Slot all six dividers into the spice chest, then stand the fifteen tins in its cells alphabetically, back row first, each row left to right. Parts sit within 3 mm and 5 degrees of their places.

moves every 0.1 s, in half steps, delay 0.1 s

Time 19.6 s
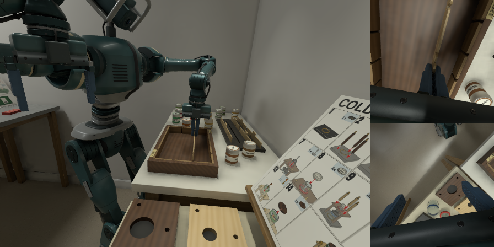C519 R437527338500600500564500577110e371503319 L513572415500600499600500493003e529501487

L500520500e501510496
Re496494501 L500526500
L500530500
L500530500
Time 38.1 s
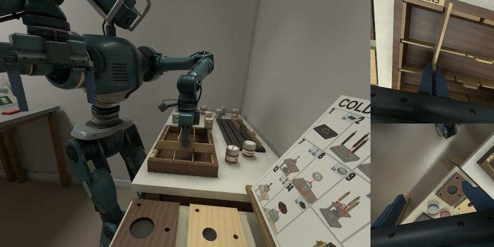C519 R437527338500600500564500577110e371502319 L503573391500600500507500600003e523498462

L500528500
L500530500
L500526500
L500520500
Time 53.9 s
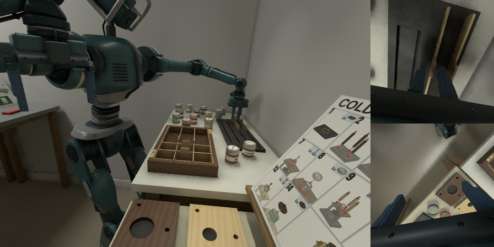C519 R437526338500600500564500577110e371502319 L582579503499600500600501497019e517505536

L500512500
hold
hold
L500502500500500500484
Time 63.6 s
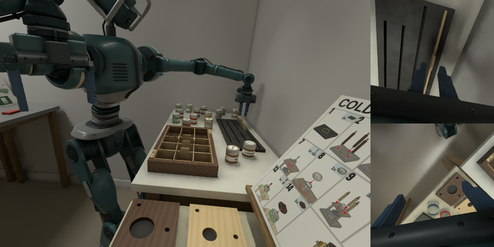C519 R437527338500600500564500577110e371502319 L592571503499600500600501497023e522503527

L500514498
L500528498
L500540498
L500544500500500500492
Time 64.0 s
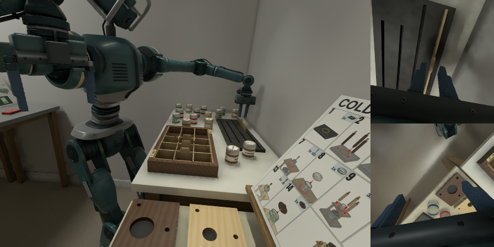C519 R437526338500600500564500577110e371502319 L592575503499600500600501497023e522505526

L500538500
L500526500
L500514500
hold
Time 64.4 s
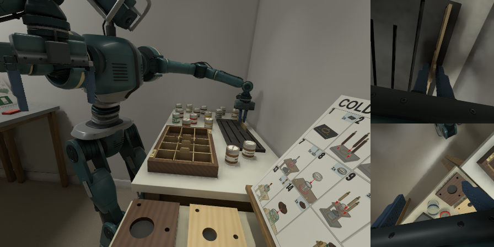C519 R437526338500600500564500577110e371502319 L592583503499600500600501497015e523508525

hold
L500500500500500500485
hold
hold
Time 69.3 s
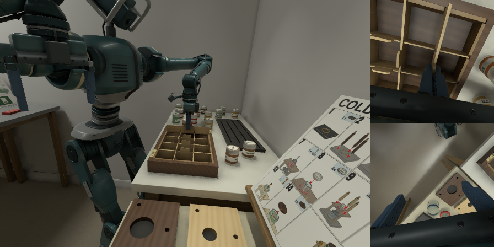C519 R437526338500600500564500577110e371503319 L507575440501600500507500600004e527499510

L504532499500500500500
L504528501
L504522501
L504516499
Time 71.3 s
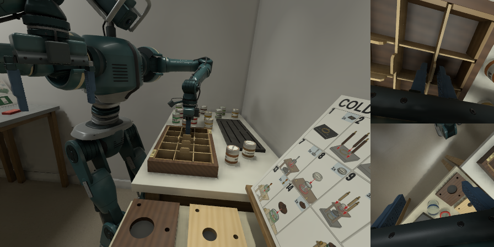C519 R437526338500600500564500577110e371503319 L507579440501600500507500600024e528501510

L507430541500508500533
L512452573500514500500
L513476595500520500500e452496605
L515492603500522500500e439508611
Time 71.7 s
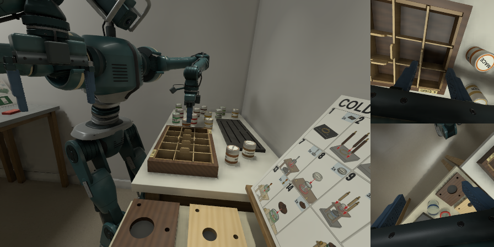C519 R437527338500600500564500577110e371503319 L509564450501600499513501599060e523495523

L515498603500522502500e427518611
L517500605502522502500e416526607
L517502605502522500500e406530596
L515502605502522500500
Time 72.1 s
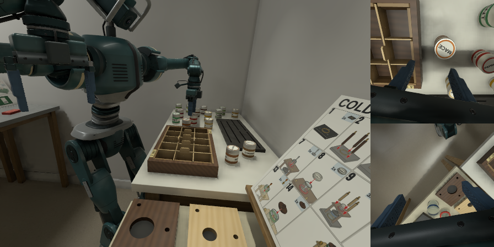C519 R437527338500600500564500577110e371503319 L512563472500600499530501595066e507499548

L517500605502522500500
L517500605502522500500
L517502607502522500500
L517502607502522500500
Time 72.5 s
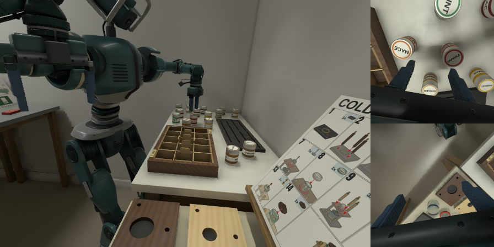C519 R437526338500600500564500577110e371503319 L516563495500600499546501589066e483507564

L517502605502522500500e416530520
L517500607502522500500e425528512
L517502605502522500500e435520509
L517504605502522500500e448512504
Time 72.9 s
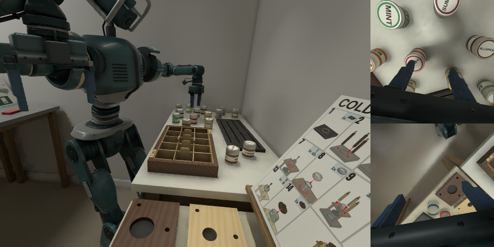C519 R437526338500600500564500577110e371503319 L520563519500600499560500580066e463513570

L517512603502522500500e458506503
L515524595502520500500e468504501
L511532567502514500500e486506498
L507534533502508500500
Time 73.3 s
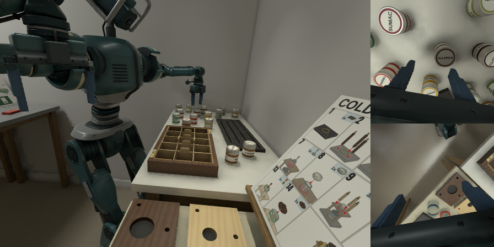C519 R437526338500600500564500577110e371503319 L523567543500600500573500568066e453516570

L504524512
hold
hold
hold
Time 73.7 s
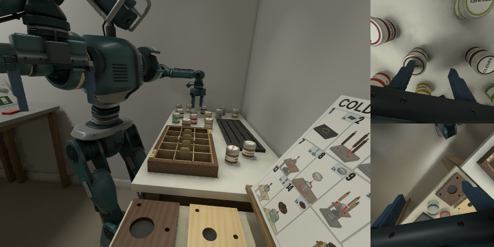C519 R437527338500600500564500577110e371503319 L524571546500600500575500566066e453515570

L497490494
L490484485
L476488465
L466498451
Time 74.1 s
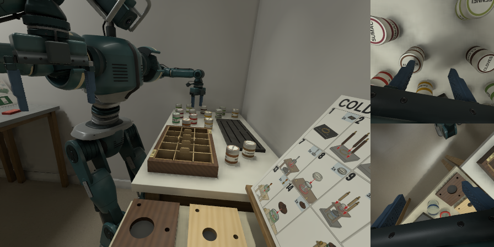C519 R437526338500600500564500577110e371503319 L522569543500600500575500566066e451515570

L471508460
L482516477e494506499
L492512489498500500500
hold
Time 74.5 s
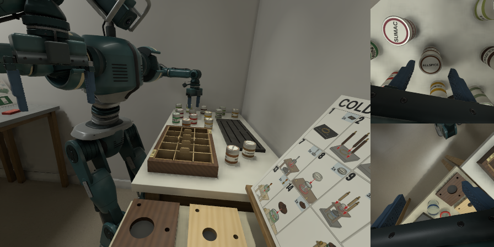C519 R437527338500600500564500577110e371503319 L517570536500600501575499566066e450515570

hold
L500512502
L500524502
L500528502
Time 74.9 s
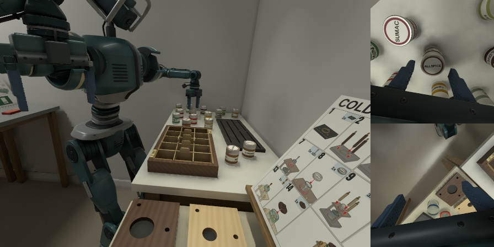C519 R437526338500600500564500577110e371503319 L517572536500600500575500566066e450516570

L500528500500500500474
L500520500
L500510500
hold
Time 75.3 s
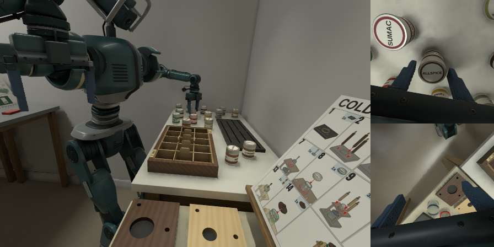C519 R437526338500600500564500577110e371503319 L517578536500600500575500566056e450515570

L500502500
hold
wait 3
L500486500
L500464498e498506498
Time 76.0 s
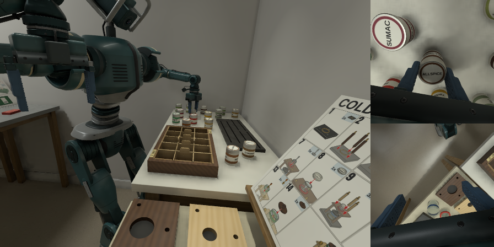C519 R437527338500600500564500577110e371503319 L517578536500600500575500566048e450515570

L502434498e502510498
L501414494
L502416475
L504434449
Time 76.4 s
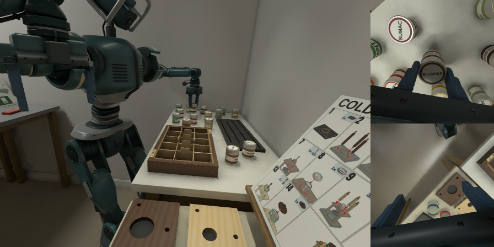C519 R437527338500600500564500577110e371503319 L517565535500600500575500566048e450516570

L508458424
L509480405e580482493
L508494399e587478488
L508498397e594474479
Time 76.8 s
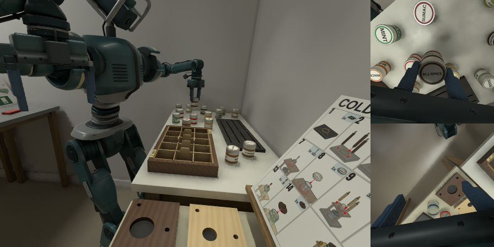C519 R437526338500600500564500577110e371503319 L519554517500600501575499566048e468511569

L510500397
L510500397
L508500399
L508500399
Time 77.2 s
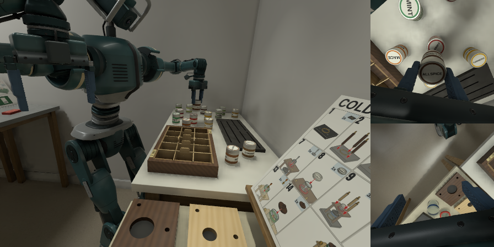C519 R437526338500600500564500577110e371503319 L520555494500600501575500566048e491503560

L510500397
L510500397
L510500397e581466412
L510500399e570468410
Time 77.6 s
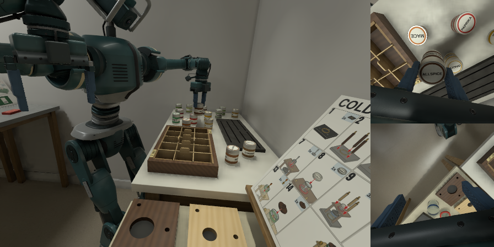C519 R437526338500600500564500577110e371503319 L522555474500600500575500566048e507498548

L510502401
L509510407
L507516434
L504520463
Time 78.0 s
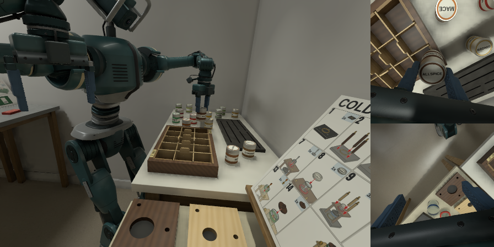C519 R437526338500600500564500577110e371503319 L523556452500600500575500566048e521493528

L502514486
hold
hold
hold
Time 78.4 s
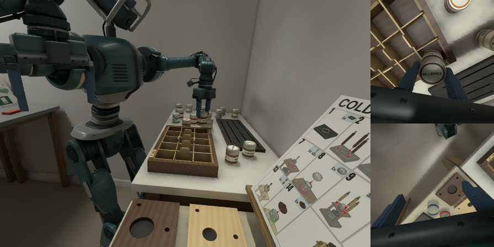C519 R437526338500600500564500577110e371503319 L524559447500600499575500566048e523494523

L502510500
L502524500
L502542500
L500554500
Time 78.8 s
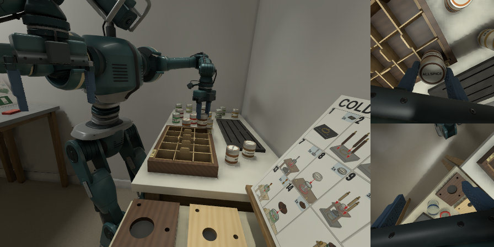C519 R437526338500600500564500577110e371503319 L524562447500600499575500566048e523495523

L500554500
L500546500
L500534502
L500522500
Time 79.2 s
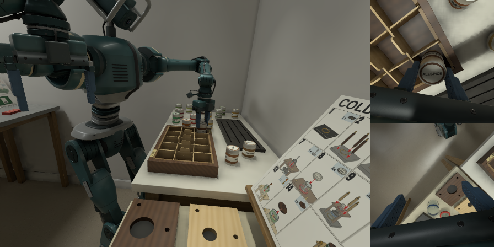C519 R437526338500600500564500577110e371503319 L524574447500600499575500566048e524501521

L500510500
L500504500500500500512
hold
hold
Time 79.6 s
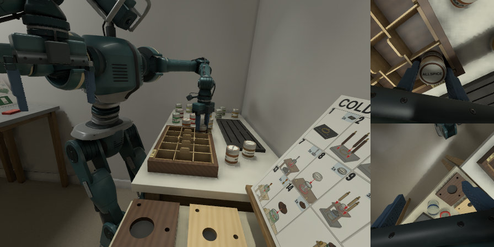C519 R437526338500600500564500577110e371503319 L524576447500600499575500566058e524502521

hold
L500500500
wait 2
L500484500e500482498
L498464502500500500506e497474505
L495450517502498502500e491476518
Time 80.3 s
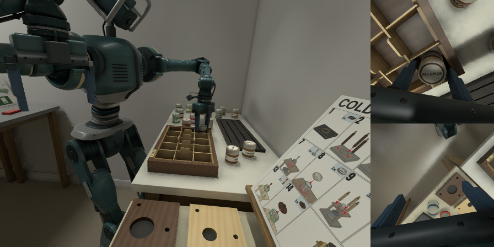C519 R437526338500600500564500577110e371503319 L524575447500600499575500566060e524501521

L490446536503496504500e482486539
L482458566503494506500e468488564
L476480589505492507500
L472492600508490509500
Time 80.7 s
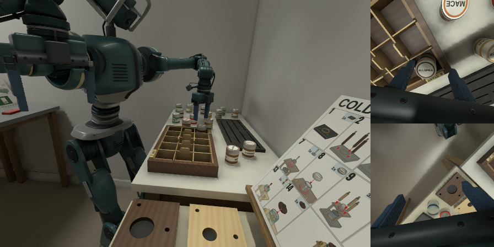C519 R437527338500600500564500577110e371503319 L522564456498600501573501568066e520497530

L472498602508490509500
L472500602506490509500
L472502602506490509500
L472502602508490509500
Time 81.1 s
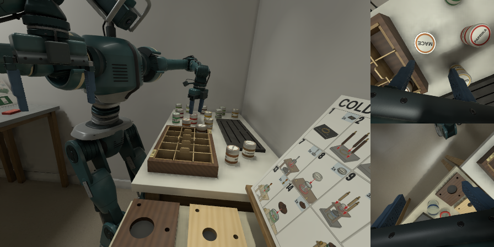C519 R437526338500600500564500577110e371503319 L516563478491600505567502574066e506500549

L472500602508492509500
L472500602508492509500
L472500602508490509500
L472500602508490509500
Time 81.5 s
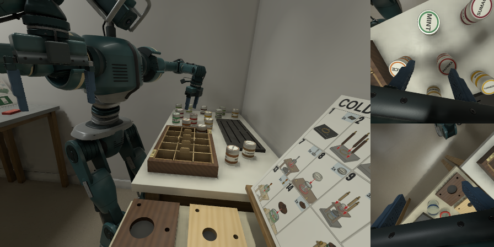C519 R437526338500600500564500577110e371503319 L509563503484598509561503579066e479507566

L472500602507490507500e399526527
L472500604507490507500e402508520
L472502604508490509500e415484512
L472500604510490509500e424460508
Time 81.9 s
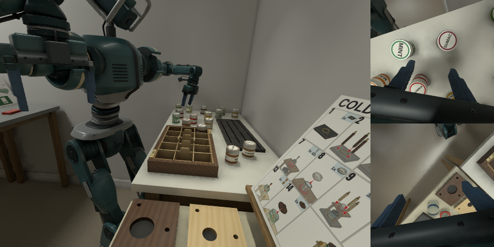C519 R437527338500600500564500577110e371503319 L504563523478597511555503583066e462510570

L472498602508490509500e431446501
L472498604508492509500e441442497
L474498601507492507500e450456494
L474500601507490507500e460462492
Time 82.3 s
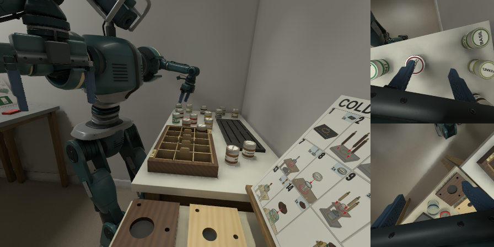C519 R437526338500600500564500577110e371503319 L497563545470595514549503587066e447500571

L474502601507490507500e472458490
L475512595507492507500e481470493
L477524585507492507500e489490498
L483532559505494505500e498500500
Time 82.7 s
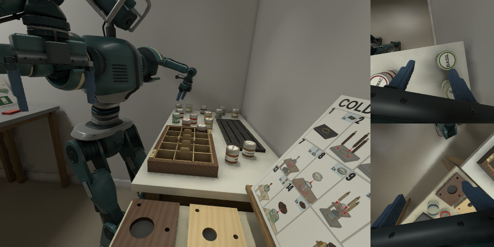C519 R437526338500600500564500577110e371503319 L491564570463592516542501591066e439492569

L492532528e509508503
L499518508e504502501
L500506500502500500500e500498500
hold
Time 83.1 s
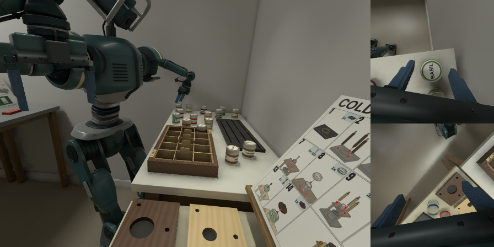C519 R437526338500600500564500577110e371503319 L490570576461591516540500592066e440492569

hold
L502512502
L507526503
L504532501
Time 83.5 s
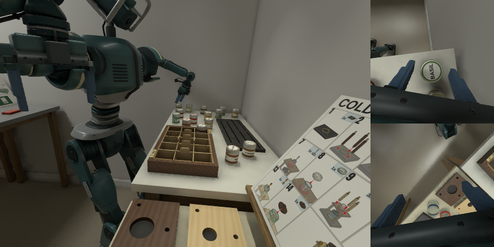C519 R437526338500600500564500577110e371503319 L490572576462591517540500592066e442493569

L502530500500500500474
L500520500
L500510500
L500504500
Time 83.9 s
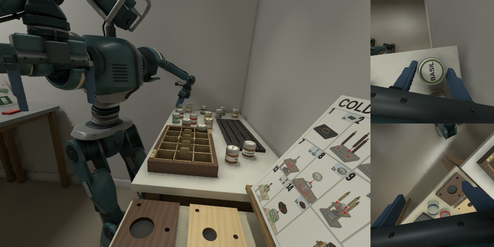C519 R437526338500600500564500577110e371503319 L490577576461591517540500592052e444494570

hold
hold
L500486500500500500492
L500464500
